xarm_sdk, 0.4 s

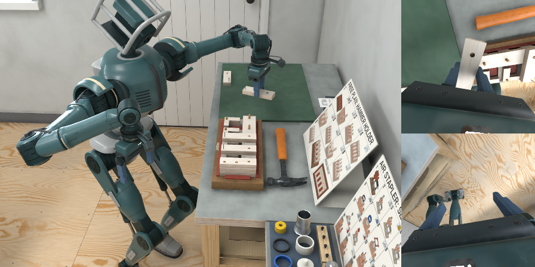R 344 -338 1043, 0 0 -100, 0 -100 0, 110. L 408 313 1034, 1 2 -100, 11 -99 -2, 37. Base. Camera 1142 -1074 1899, -49 66 -56, 81 58 -3
right.set_servo_cartesian([343.7, -338.1, 1042.6, 180.0, 0.0, 0.0])
right.set_gripper_position(850)
left.set_servo_cartesian([408.1, 312.9, 1033.7, -178.7, -0.9, 6.1])
left.set_gripper_position(285)
base.move(0.0, 0.0, 0.0)

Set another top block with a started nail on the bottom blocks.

right.set_servo_cartesian([343.7, -338.4, 1042.1, 180.0, 0.0, 0.0])
left.set_servo_cartesian([409.9, 212.2, 1025.1, -179.4, -1.1, 22.1])
left.set_gripper_position(215)
base.move(0.0, 0.1, 0.0)
